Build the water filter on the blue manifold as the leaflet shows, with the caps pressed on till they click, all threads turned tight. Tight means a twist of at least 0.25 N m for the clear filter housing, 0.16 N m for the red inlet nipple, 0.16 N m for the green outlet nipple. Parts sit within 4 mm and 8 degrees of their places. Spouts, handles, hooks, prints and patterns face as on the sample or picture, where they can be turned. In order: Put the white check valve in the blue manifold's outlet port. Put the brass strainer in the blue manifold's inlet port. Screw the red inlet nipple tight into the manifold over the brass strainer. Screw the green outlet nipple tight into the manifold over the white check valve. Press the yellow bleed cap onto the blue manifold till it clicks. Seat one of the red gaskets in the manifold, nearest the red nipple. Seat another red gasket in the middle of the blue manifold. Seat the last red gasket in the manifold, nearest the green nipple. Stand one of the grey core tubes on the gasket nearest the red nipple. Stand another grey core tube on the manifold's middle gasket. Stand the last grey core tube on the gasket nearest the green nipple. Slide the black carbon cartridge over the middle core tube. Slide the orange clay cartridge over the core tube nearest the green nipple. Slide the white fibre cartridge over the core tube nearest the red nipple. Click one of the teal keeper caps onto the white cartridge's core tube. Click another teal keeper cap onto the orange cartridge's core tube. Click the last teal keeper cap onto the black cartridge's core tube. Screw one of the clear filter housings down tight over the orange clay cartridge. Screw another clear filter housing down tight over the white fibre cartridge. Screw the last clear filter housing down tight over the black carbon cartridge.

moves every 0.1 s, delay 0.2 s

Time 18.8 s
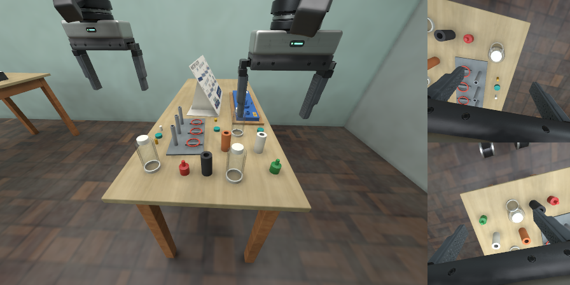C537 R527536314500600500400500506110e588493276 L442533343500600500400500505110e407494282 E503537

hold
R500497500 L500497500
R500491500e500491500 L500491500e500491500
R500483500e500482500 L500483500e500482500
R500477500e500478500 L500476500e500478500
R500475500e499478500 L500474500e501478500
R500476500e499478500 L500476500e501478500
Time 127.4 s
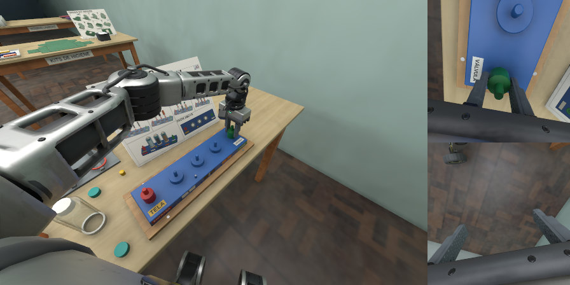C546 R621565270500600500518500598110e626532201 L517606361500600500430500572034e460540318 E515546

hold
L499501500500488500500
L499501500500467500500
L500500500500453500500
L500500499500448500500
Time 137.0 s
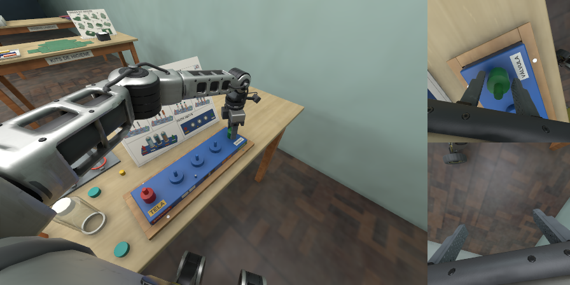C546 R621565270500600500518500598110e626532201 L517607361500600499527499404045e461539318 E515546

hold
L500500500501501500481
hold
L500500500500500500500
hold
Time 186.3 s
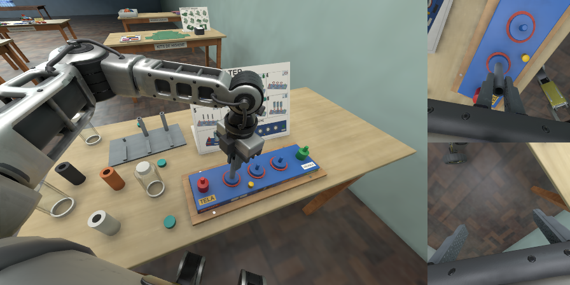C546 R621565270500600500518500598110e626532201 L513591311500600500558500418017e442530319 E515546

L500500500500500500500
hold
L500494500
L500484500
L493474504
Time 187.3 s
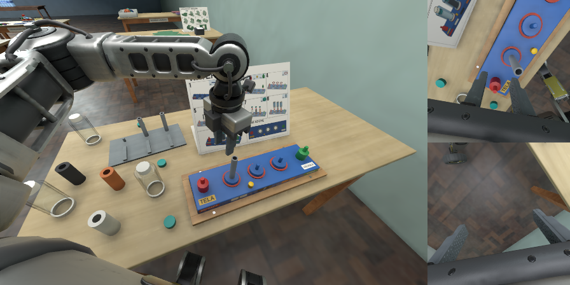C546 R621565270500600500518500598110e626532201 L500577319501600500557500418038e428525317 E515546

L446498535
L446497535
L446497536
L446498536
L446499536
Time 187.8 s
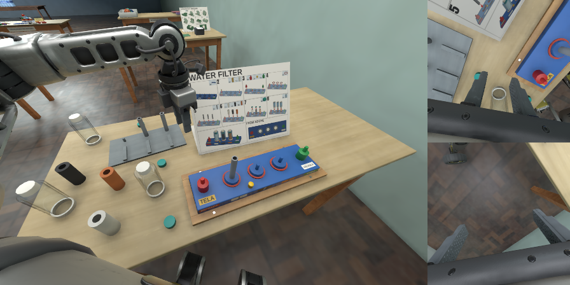C546 R621565270500600500518500598110e626532201 L471575339501600500557499418038e406526308 E515546

L447500536
L447505535500500501500
L448513534
L450518533e497503498
L453521531
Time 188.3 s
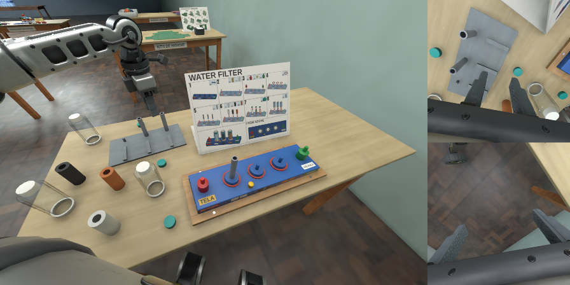C546 R621565270500600500518500598110e626532201 L442577358501600499558499418038e397529302 E515546

L463521525
L475520517
L487514510
hold
L500501501
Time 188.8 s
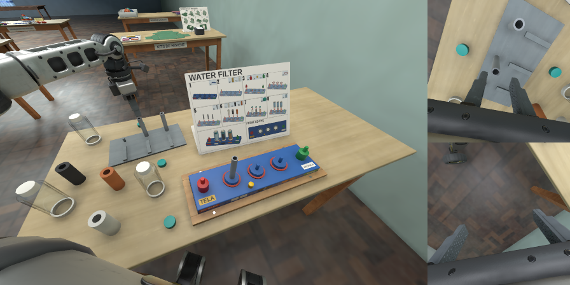C546 R621565270500600500518500598110e626532201 L424587370500600499558499418038e398532303 E515546

hold
hold
L501507500
L501515500
L501522500
L500525500
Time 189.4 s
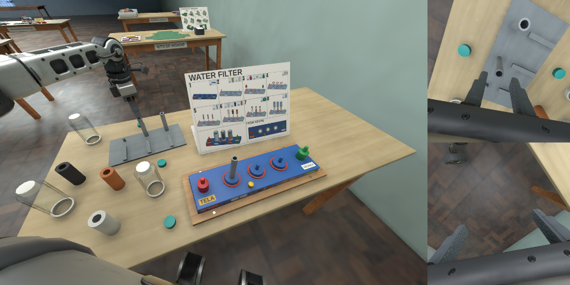C546 R621565270500600500518500598110e626532201 L424590370500600500557500418038e398533303 E515546

L500523500
L500518500
L501509500
L500503500
hold
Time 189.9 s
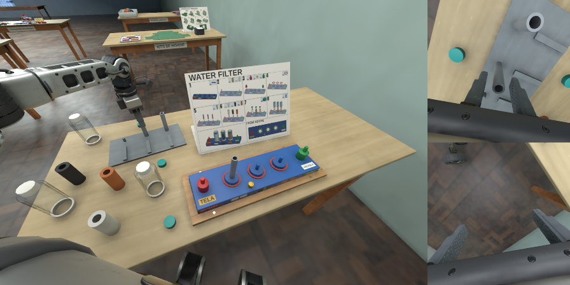C546 R621565270500600500518500598110e626532201 L424601370500600500557500418038e399537303 E515546

hold
L500500500500500500471
hold
hold
hold
L500494500
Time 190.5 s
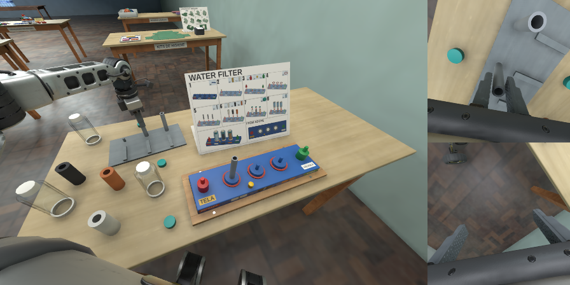C546 R621565270500600500518500598110e626532201 L424601370500600500557500418017e399537303 E515546

L500485500
L503473499
L509462496
L521459490
L536463483
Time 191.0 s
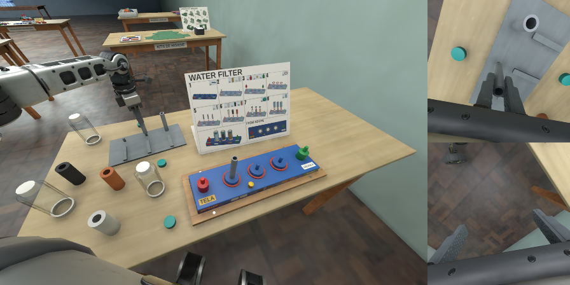C546 R621565270500600500518500598110e626532201 L425593370500600500557500418017e398533303 E515546

L546470479e505487503
L550476477e509488506
L552484476e512491508
L553493475
L555499474
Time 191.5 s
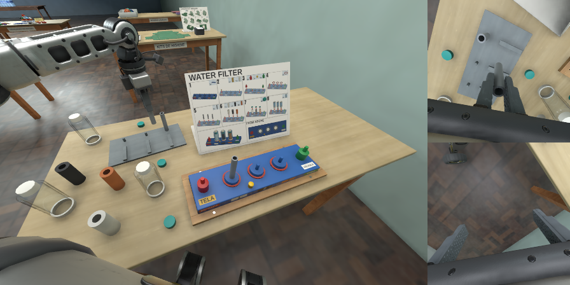C546 R621565270500600500518500598110e626532201 L447575360500600500557501418017e402526305 E515546

L555501474
L555501474
L555502475
L555503475
L555504475
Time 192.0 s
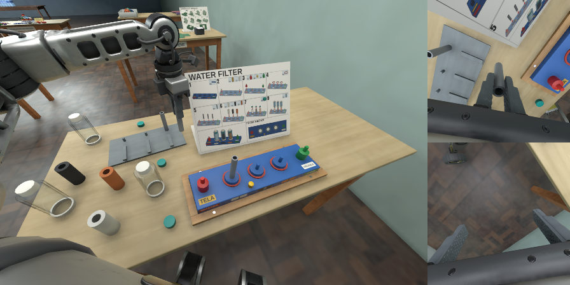C546 R621565270500600500518500598110e626532201 L477575345500600500557500418017e415525313 E515546

L554504474e541495512
L554504474
L555503475
L555504475
L552504476
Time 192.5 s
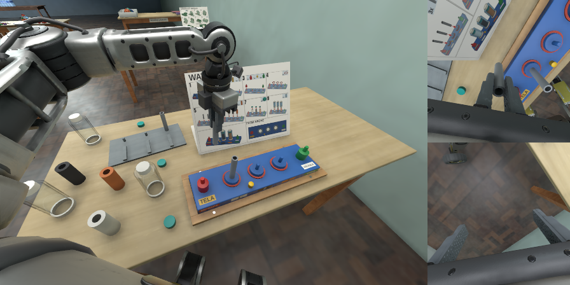C546 R621565270500600500518500598110e626532201 L504577333500600500557500418017e433524318 E515546

L549504477
L540505481
L528508487
L516508493
hold
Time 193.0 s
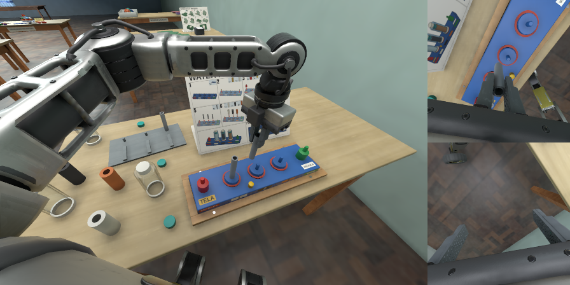C546 R621565270500600500518500598110e626532201 L532579319500600500557500418017e461525318 E515546

hold
L499500500
hold
hold
L500505500
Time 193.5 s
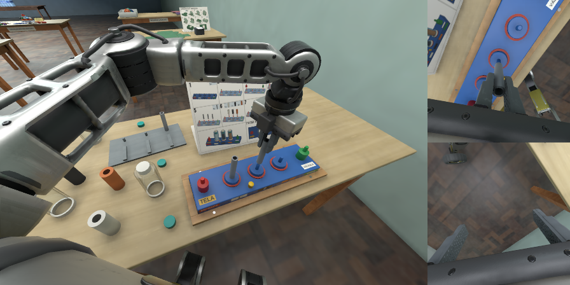C546 R621565270500600500518500598110e626532201 L535581318500600500557500418017e462526317 E515546

L500510501
L500513501
L500513500
L500513500
L500514500
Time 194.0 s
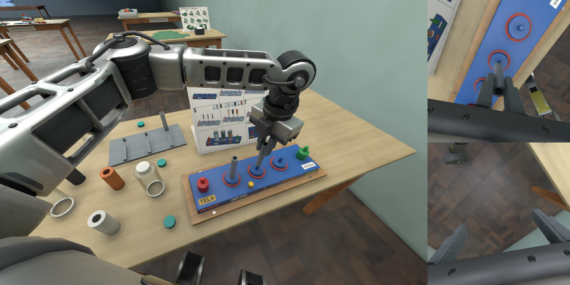C546 R621565270500600500518500598110e626532201 L535586318500600500557500418017e462528317 E515546

L500516500
L500517500
L500512500
hold
L500503500
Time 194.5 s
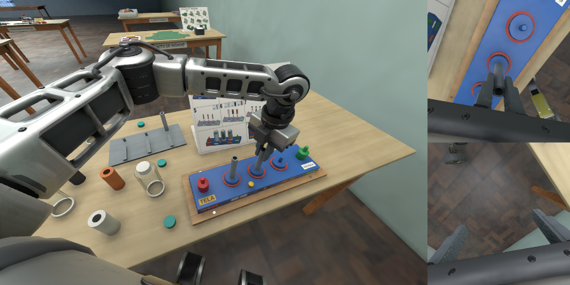C546 R621565270500600500518500598110e626532201 L535591318500600500557500418017e463531318 E515546

L500501500
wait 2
L500501500500500500521
hold
L500500500
hold
L500494500
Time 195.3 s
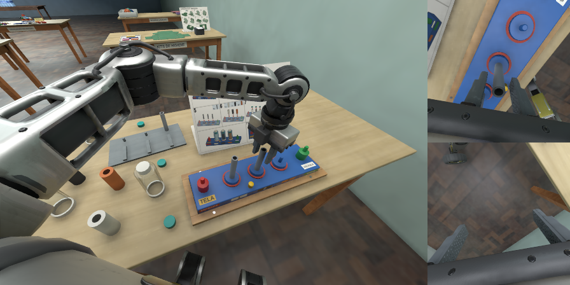C546 R621565270500600500518500598110e626532201 L535591318500600500557500418038e463531317 E515546

L500485500
L495474503
L488465508
L474469516
L459483523
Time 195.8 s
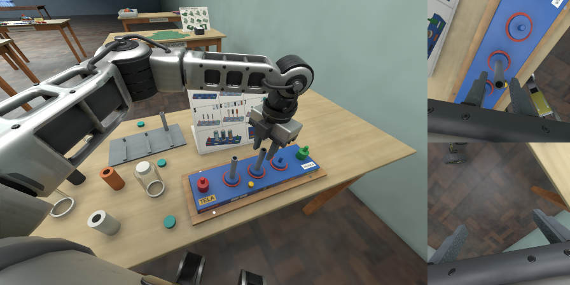C546 R621565270500600500518500598110e626532201 L533583319500600500557500418038e460526318 E515546

L449494528
L445499529
L445499528
L445499527
L445498527
